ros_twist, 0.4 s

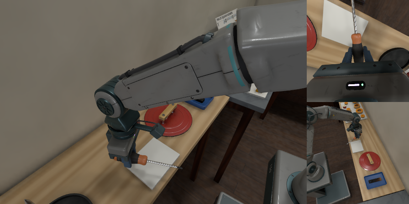R 551 215 85, 0 0 -100, -37 93 0, 33. Base. Camera 340 392 507, 44 -64 -63, -83 -55 -2

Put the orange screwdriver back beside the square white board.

twist: {linear: {x: 0.194, y: 0.078, z: -0.014}, angular: {x: 0.01, y: -0.01, z: 2.18}}
gripper: {position: 0.023}
cmd_vel: {linear: {x: 0.000, y: 0.000}, angular: {z: 0.000}}
